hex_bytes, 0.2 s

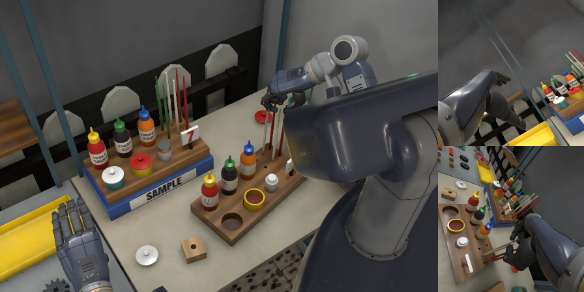R 149 850 865, -11 99 4, -99 -11 11, 5, tips 18 31 106, 18 58 108, 6 44 72, -10 41 64, -22 39 58. L -255 816 506, -35 50 79, 20 87 -46, 96, tips 15 12 123, 21 -106 124, 4 -106 125, -13 -107 122, -28 -104 102. Base. Camera 1070, 0 75 66, 100 0 0

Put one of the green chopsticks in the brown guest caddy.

7BA7F36C380A7ED8ABDE380B81C7F480080080080080180D800800800800800800800800800800800800000800800800800800800800800800800800800800800800800800800
